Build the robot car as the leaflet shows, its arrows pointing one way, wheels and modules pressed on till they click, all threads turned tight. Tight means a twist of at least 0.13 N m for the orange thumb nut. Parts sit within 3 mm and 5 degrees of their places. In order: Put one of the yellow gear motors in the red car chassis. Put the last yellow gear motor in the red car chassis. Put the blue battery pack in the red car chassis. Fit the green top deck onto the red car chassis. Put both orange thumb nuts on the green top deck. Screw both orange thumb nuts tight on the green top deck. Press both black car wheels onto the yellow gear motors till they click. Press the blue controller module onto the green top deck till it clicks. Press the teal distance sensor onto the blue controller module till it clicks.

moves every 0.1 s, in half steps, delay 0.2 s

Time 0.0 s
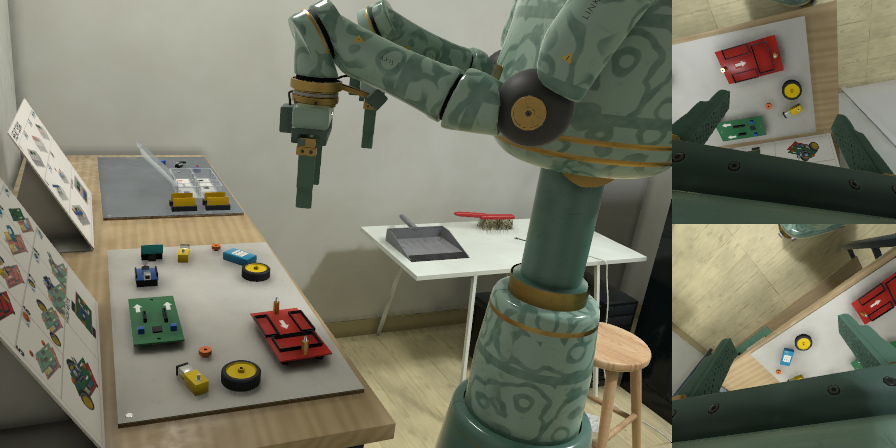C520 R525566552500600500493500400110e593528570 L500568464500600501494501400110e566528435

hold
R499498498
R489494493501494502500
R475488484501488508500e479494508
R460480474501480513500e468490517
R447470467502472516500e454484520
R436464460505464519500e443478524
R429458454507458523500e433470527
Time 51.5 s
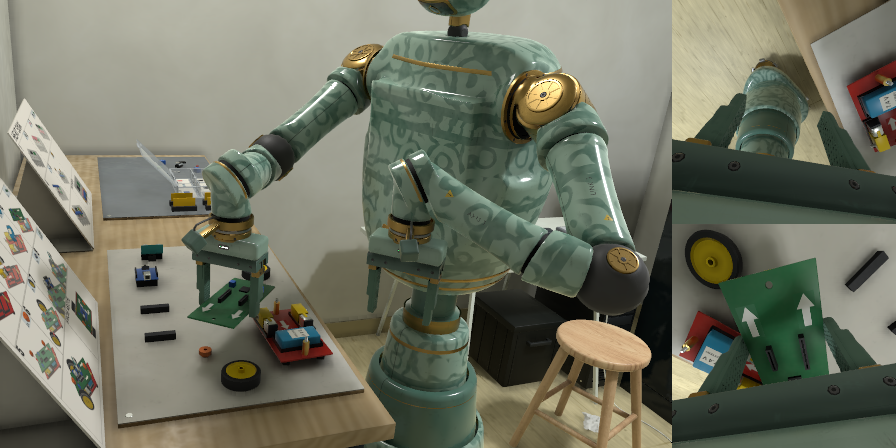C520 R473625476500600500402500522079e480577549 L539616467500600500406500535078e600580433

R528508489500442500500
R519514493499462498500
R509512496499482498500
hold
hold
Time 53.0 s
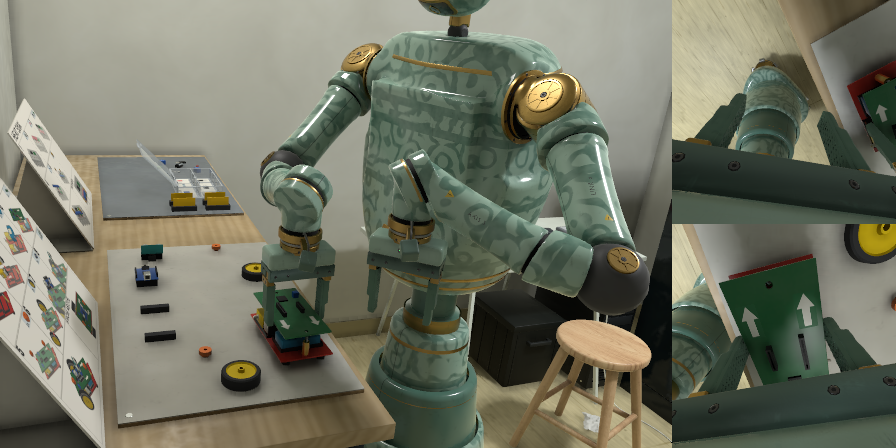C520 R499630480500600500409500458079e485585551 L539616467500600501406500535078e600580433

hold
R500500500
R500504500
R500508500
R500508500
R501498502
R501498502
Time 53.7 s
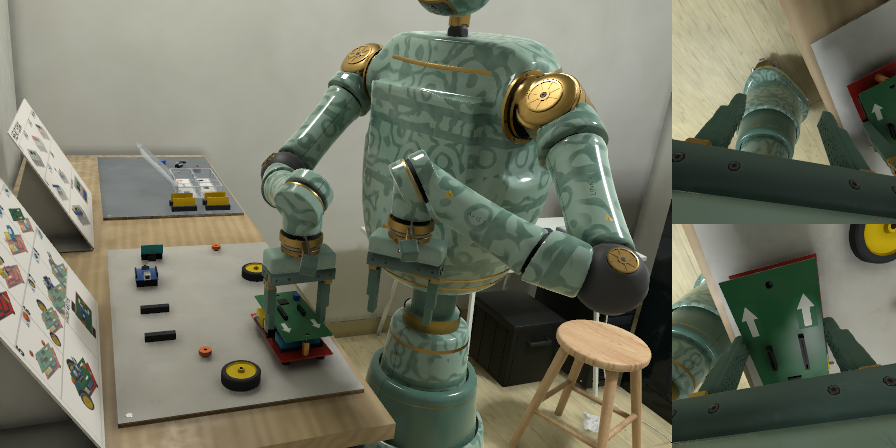C520 R499631480500600500409500458079e486586551 L539616467500600500406500535078e600580433

hold
hold
hold
hold
R511484507 L507500485
R527468513 L513498467
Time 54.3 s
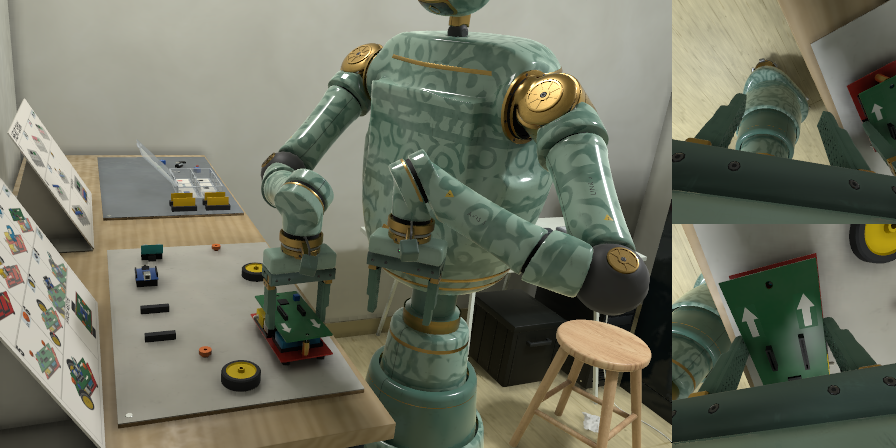C520 R499631480500600500409500459079e486586551 L539616467500600500406500535078e600580433

R555468526 L522498445
R576480535 L529498429
R566498533 L531500424e560482501
R545510522 L529500425e553482504
R521510511 L522500440e537484503
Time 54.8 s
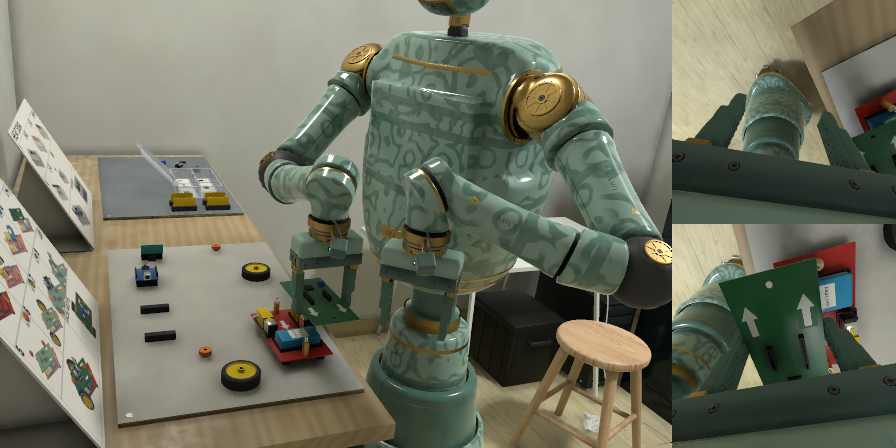C520 R511625486500600499409499459079e484586552 L544616454500600501406500535078e610576432

L515498460
R501500502 L508498482
hold
hold
L500500500
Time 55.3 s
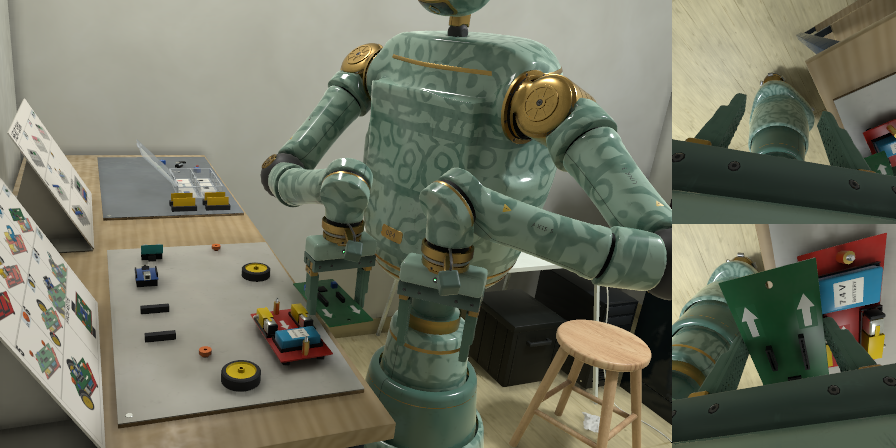C520 R515626488500600500409500459079e486587553 L548616443500600501406500535078e619573433

hold
R497500499
R482500492
R463498482
R439498470e499492492
R426500464e502490489
R439510470498502501500
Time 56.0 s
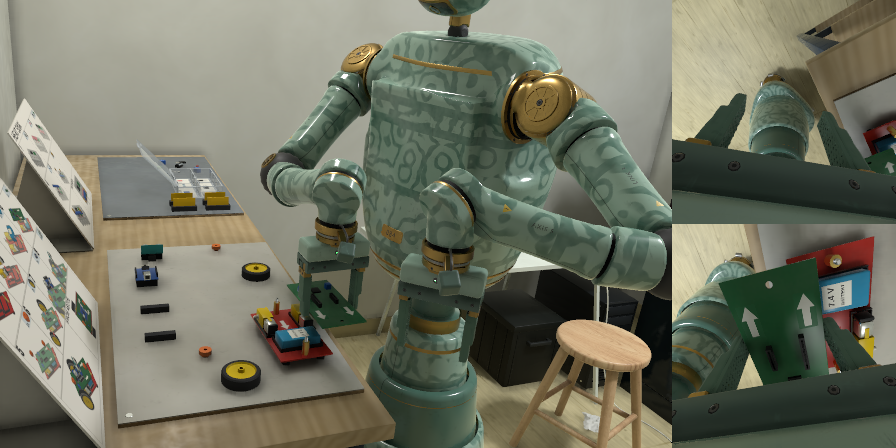C520 R510627485500600500409500459079e485586552 L548616443500600501406500535078e619573433

R465516481
R485512493
hold
hold
hold
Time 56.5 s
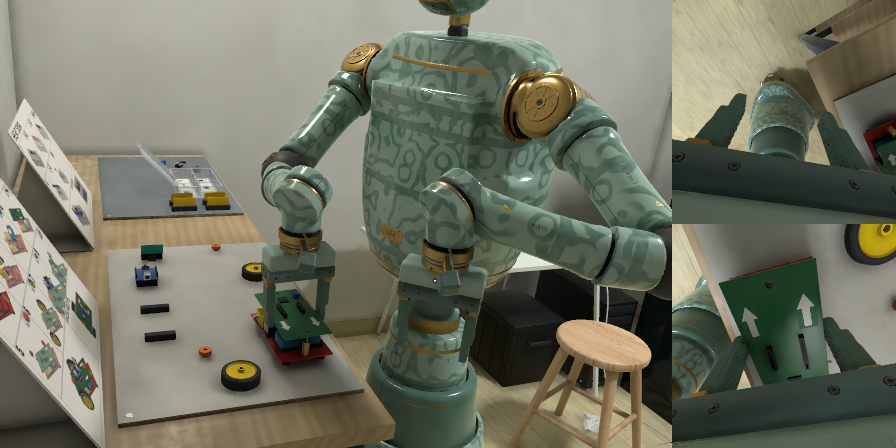C520 R498629479500600500409500459079e486586550 L548616443500600501406500535078e619573433

hold
hold
hold
R502498499
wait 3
R501500502
R501504502
R501508502
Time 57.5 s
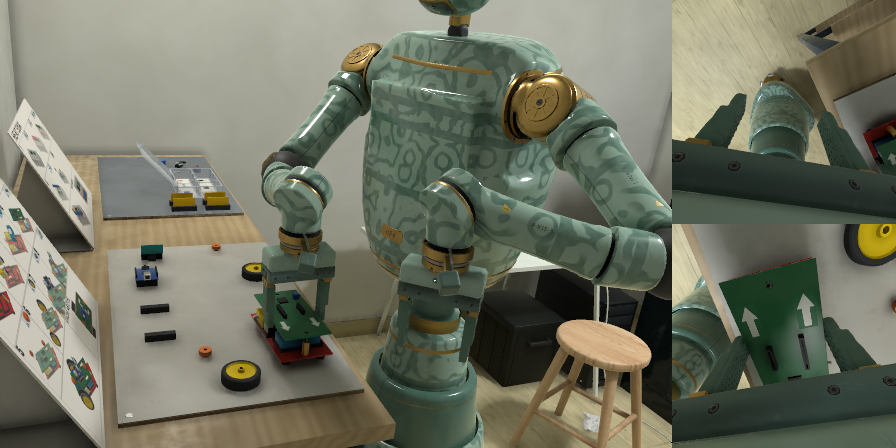C520 R499629479500600500409500459079e486586550 L548616443500600501406500535078e619573433

R501508502
R501508502
R500508500
R500498500
hold
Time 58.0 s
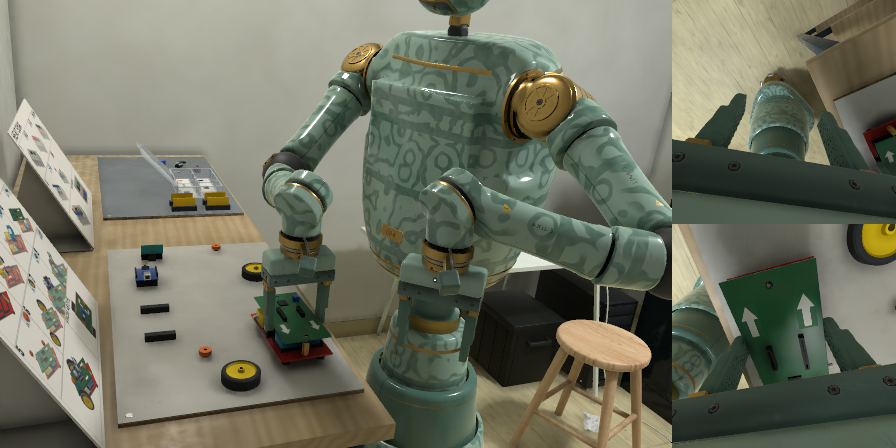C520 R499632479500600500409500459079e487586551 L548616443500600501406500535078e619573433

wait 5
R500500500
hold
hold
R502500499
R503502501
hold
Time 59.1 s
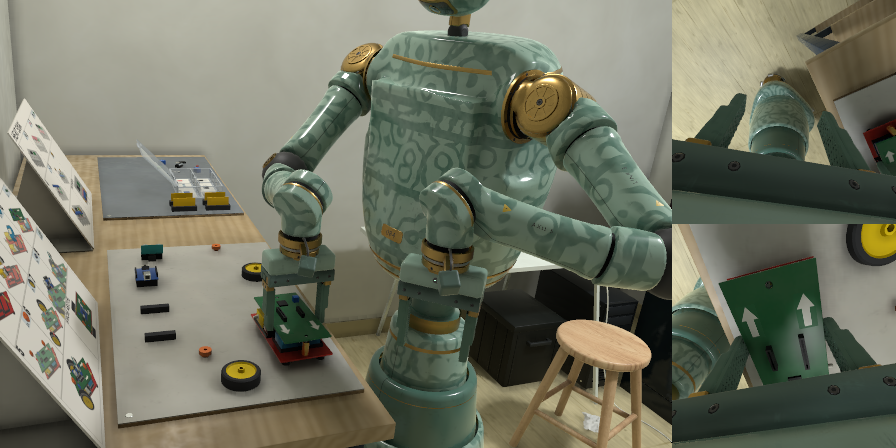C520 R498631479500600500409500459079e486586551 L548616443500600501406500535078e619573433

R501500502
R499498503
hold
R498500501
hold
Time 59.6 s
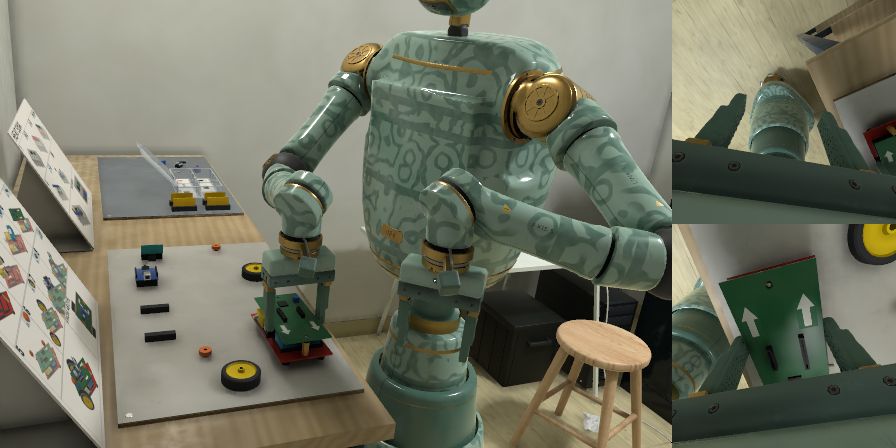C520 R499631480500600500409500459079e486586551 L548616443500600501406500535078e619573433

R500500500
R500502500
R499502498
hold
R499500498
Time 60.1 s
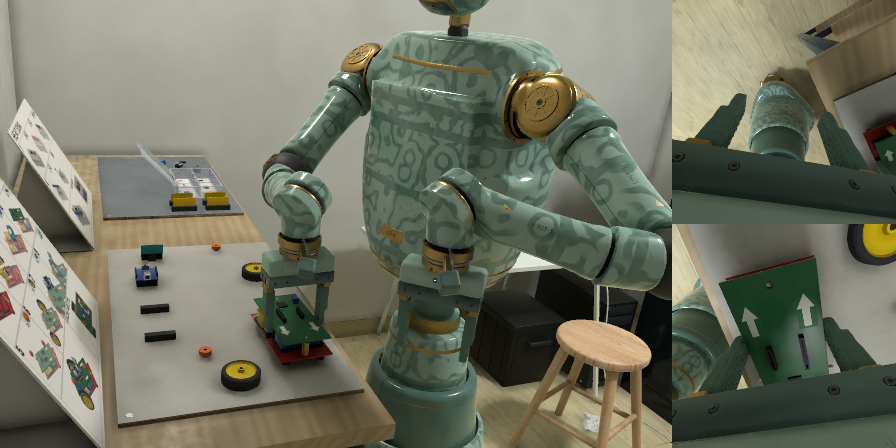C520 R498632479500600500409500459079e486587551 L548616443500600501406500535078e619573433

hold
R502500499
hold
hold
hold
R500502500
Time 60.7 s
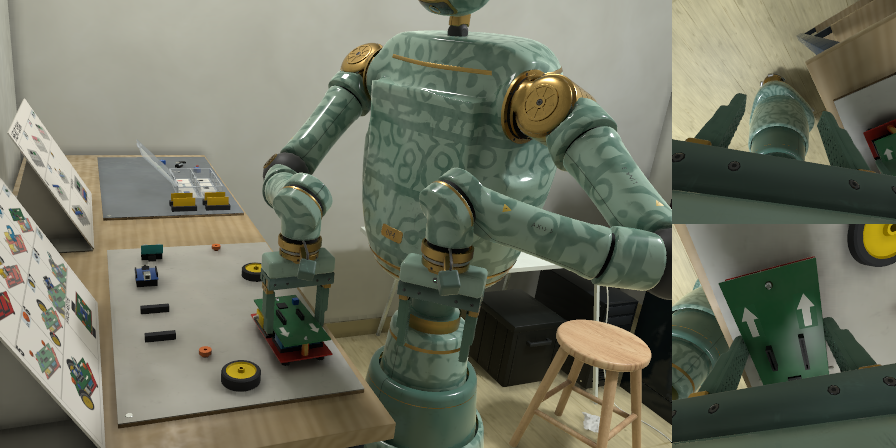C520 R498632479500600500409500459079e487586551 L548616443500600501406500535078e619573433

R500506500
R500506500
hold
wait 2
R501500502500500500515
hold
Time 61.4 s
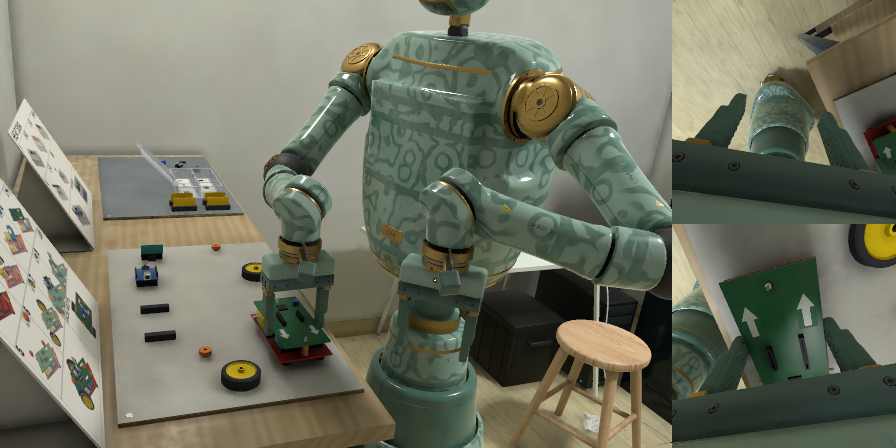C520 R498633479500600500409500459079e487587551 L548616443500600501406500535078e619573433

hold
R500498500
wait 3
R501478502 L485500506500488500460
R497460508500504500500 L468502512500472500500
R482456532500522500500 L447504518500454500500
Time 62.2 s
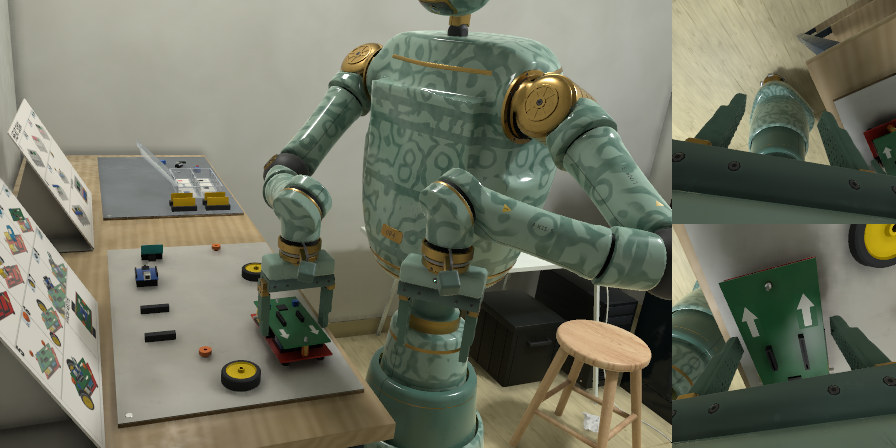C520 R499632479500600500409500459094e487587551 L548616443500600501406500534077e619573433

R470464561500542500460 L428506523500438500500
R459480584502556499460 L413506529500424500500
R455494594502562499460e441502582 L407506531498418501500e401518503
R453498597502564499484e447500591 L403506532498416501500e399516510
R453500597502564499500e452494593 L403506532501416502500e401508514
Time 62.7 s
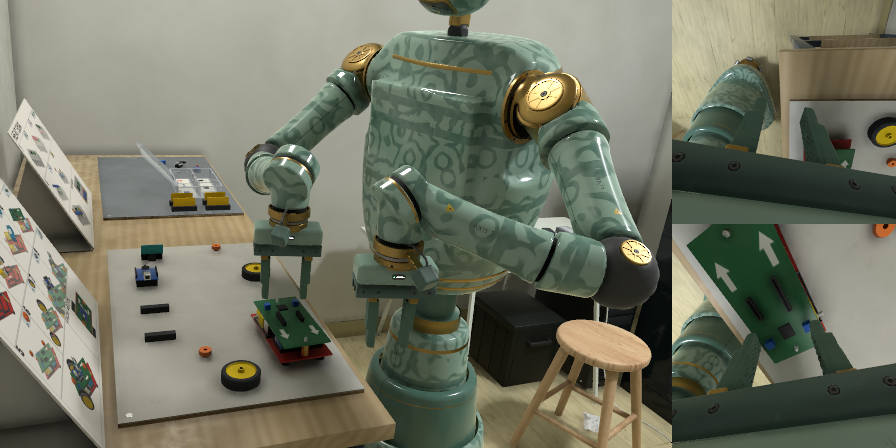C520 R490624495500600499400500497040e473585565 L527618449501600501404501473038e596578432

R453500597503566501500e455490596 L403506531501414502500e405502519
R453500597503568501500e462486598 L403506531499414503500e407500525
R451500598502568499500e470484601 L403506532499414503500e407496531
R453500597502566499500e479482602 L403506532501416502500e409494537
R454500599502566499500e486478604 L403508532501414502500e411492542
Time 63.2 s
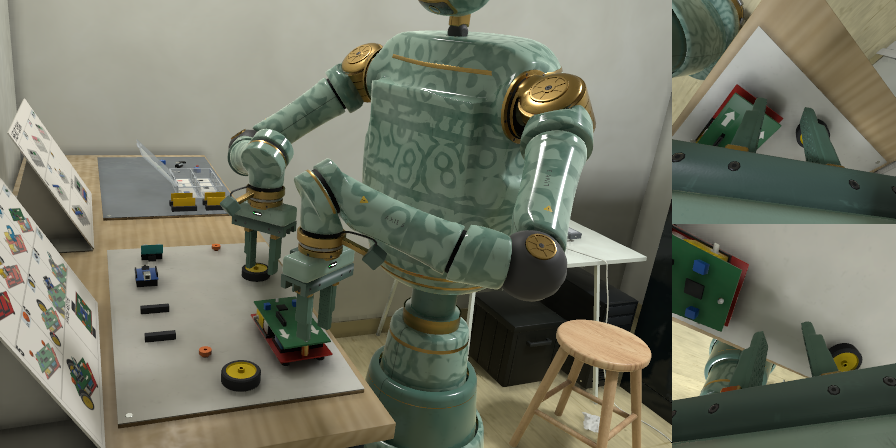C520 R479623518499600499413500549038e464584586 L503620457500600500444500417038e575578436

R453500595502564499500e492474602 L405508532501416502500e416490549
R453500597502566499500e500470603 L403508532499414503500e415486558
R455498594503566501500e506466600 L405508532499416503500
R455498594503566501500e511462596 L414512528501422502500
R454498592500564500500 L428518523501434502500
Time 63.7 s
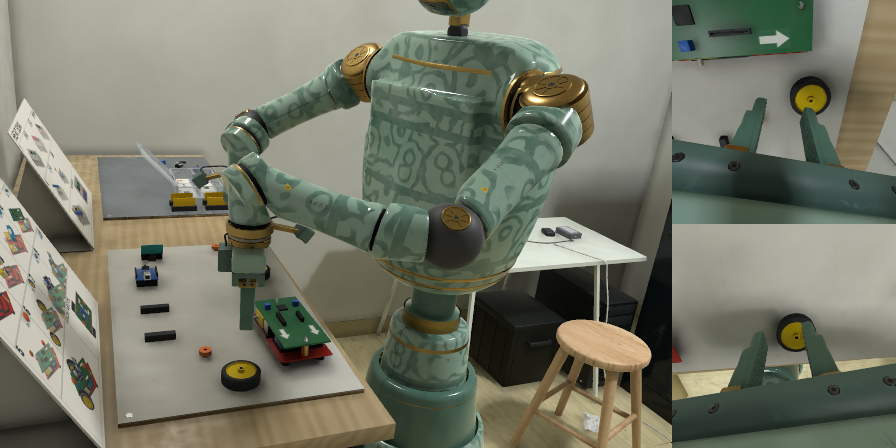C520 R464624547500600500464500593038e462575620 L475622466501600500528500404038e546574452

R454498592500564500500 L451526517499456503500
R455500594502564499500 L476530509499478503500
R458504587503560501500 L493520503501492502500
R461508577501554502500
R475518552500536500500 L501502497501500502500
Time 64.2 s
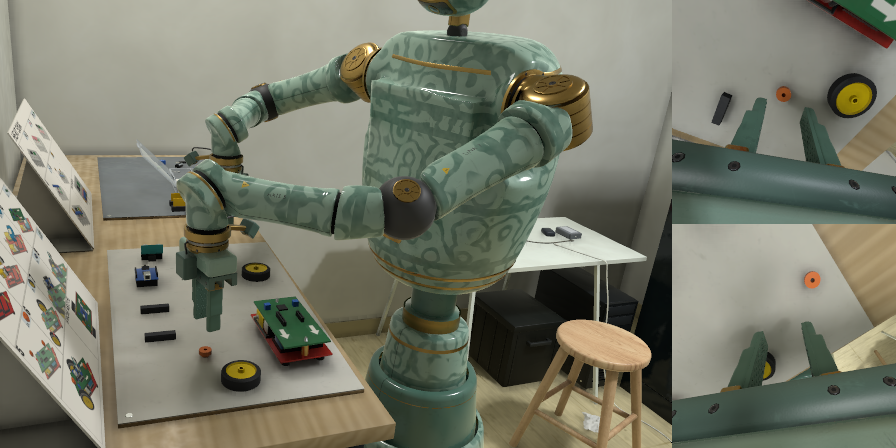C520 R451624572500600500522500597038e467562643 L463628470501600500560499420038e535571464

R487526528500518500500
R495520510502508499500
hold
hold
hold
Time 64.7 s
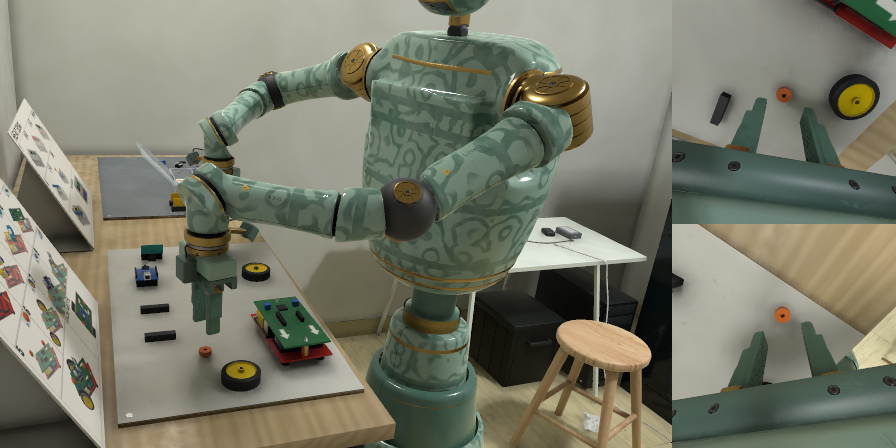C520 R447629580500600500540500592038e470558647 L463628470500600500560500420038e536572464

hold
R498516501 L500514500
R494532500 L499532498
R496542500 L500542500
R498544501 L500542500
R500538500 L500536500
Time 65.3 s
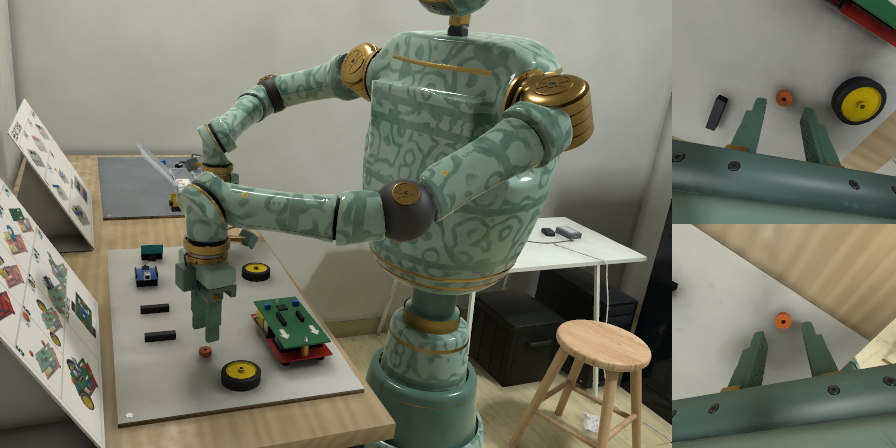C520 R446634580501600500540499592038e470561646 L463634470500600500560500420038e535573466

R500530500 L500530500
R500518500 L500518500
hold
hold
R503498501498500501462 L503498501500500500462
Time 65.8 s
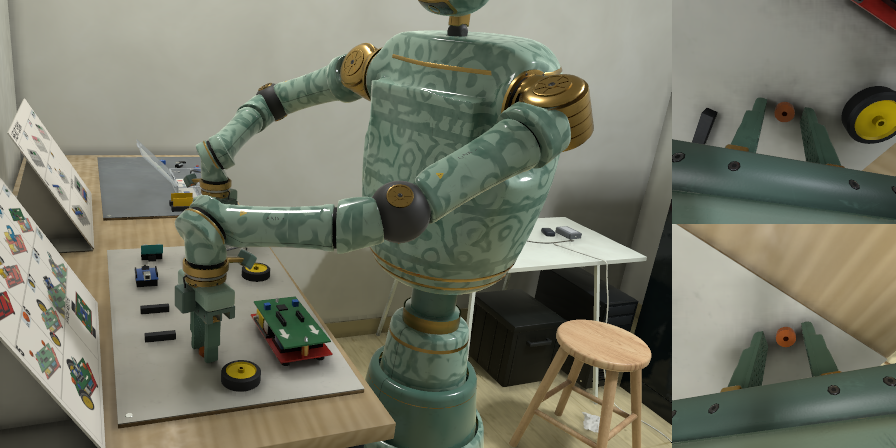C520 R446641580500600500540499592038e470565645 L463641470500600500560500420038e535574468

hold
hold
hold
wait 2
R500478500
R503456497500498500500
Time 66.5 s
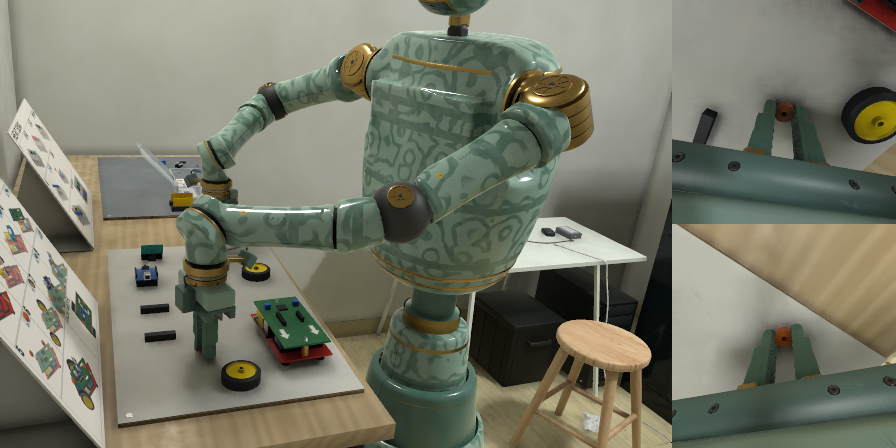C520 R447641580500600500540500592018e471565645 L463641470500600500560500420019e535574468

R514444475502490499500
R528444451502480499500
R539460429500472500500
R546480414500468500500
R550488406500464500500 L500500500
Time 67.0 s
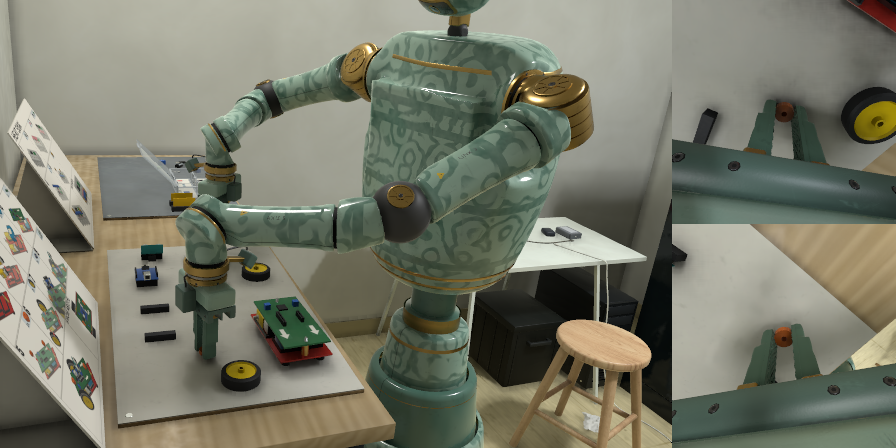C520 R450629572500600500530500595018e468563643 L463640470500600500560500420019e535574468

R551488408500464500500 L500496500
R551488408500464500500 L502480499
R551488408498464501500 L504462499
R549488409498466501500 L521444499
R551488408499466498500e495524397 L544436498
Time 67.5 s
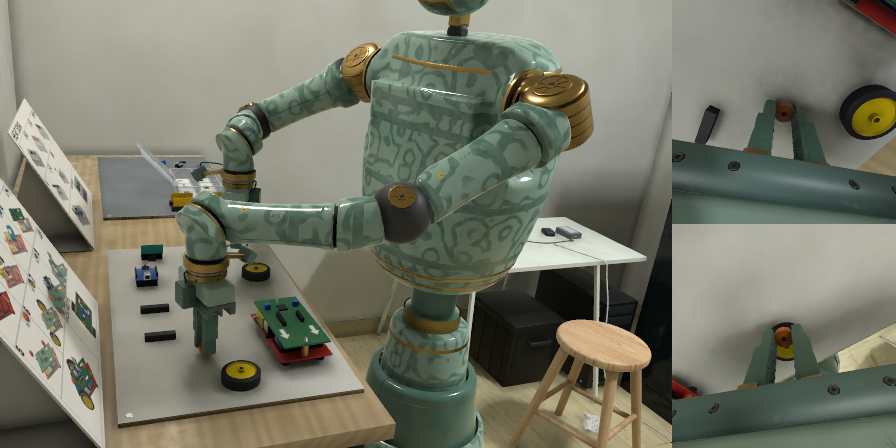C520 R465626545499600500494500600018e461576617 L463637470500600500560500420019e536574466

R551488408499466498500e501520395 L570448497
R552488405498464501500e505514395 L588466496e571516428
R551488408498464501500e510508396 L597474497
R549488409500466500500e517504399 L600476498
R548490411498466501500 L598478499
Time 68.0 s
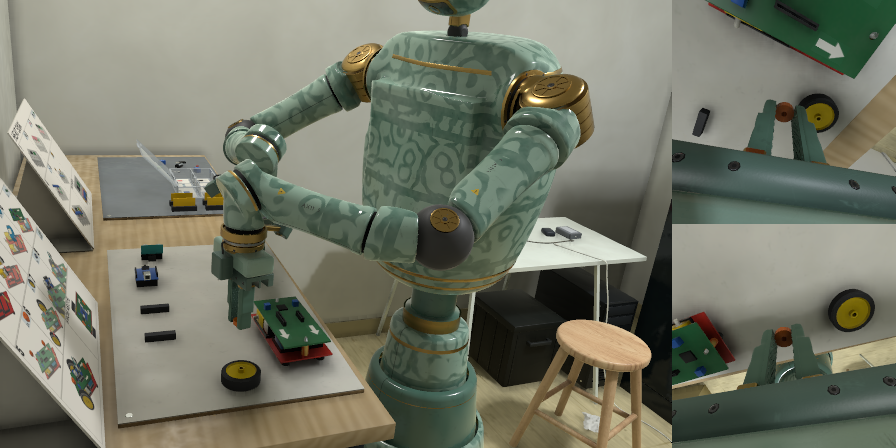C520 R478623522500600500465500594018e460580594 L479625469499600500560500420019e548577452

R545492416498468501500 L591484498501498497500
R533504440497476499500 L566496499
R520512462497486499500 L540508500
R507512485 L518508502
R501504497500498500500
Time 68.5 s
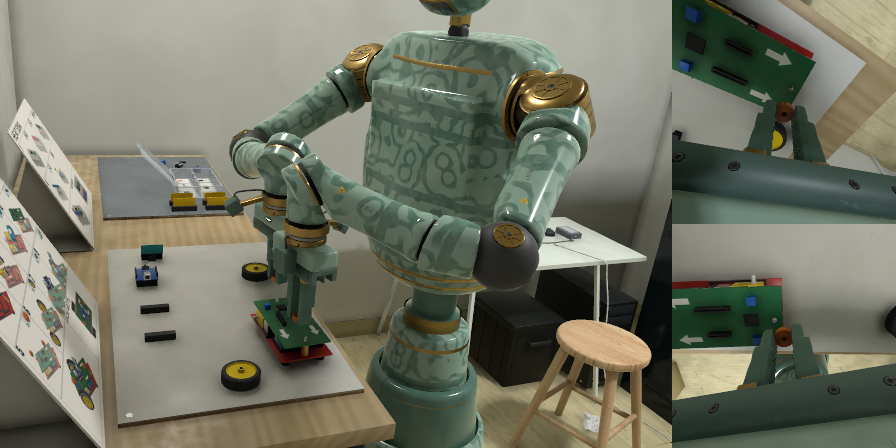C520 R489622501500600500441500581018e467580570 L501621468500600500560500420019e566577439

L503500501
hold
hold
hold
R501516497 L503510501
R500532496 L505520502
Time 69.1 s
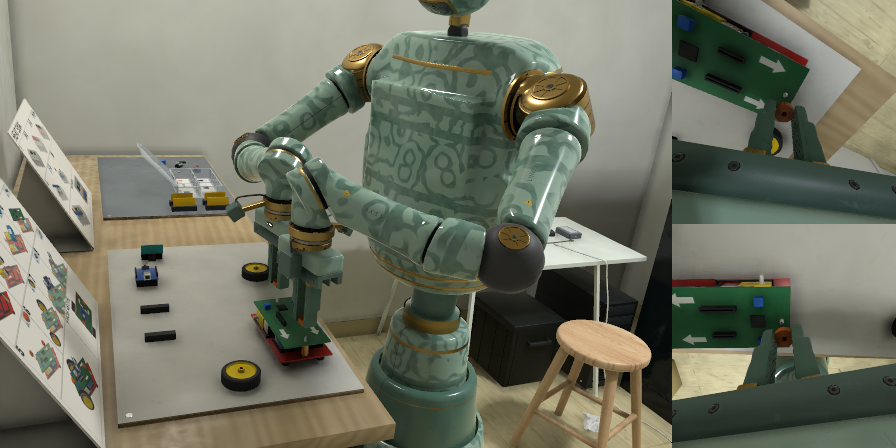C520 R489623500500600500440500580018e468582569 L502622468500600500560500420019e568577438

R500530496 L506524504
R499518498 L505522502
R500508500 L503518501
L501510502
L501504502
